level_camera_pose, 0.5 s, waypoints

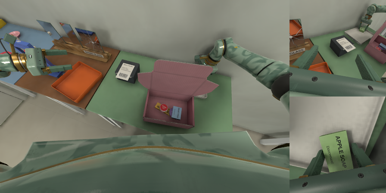R 339 554 414, -14 99 -4, -21 1 98, 64. L -349 351 352, 82 35 46, 49 0 -87, 90. Base. Camera 576, 0 90 43, 100 0 0
R585639354486599496479501598064 L413588338582535546549500413090 B500500500

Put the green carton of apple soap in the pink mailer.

R585639354486599496479501598058
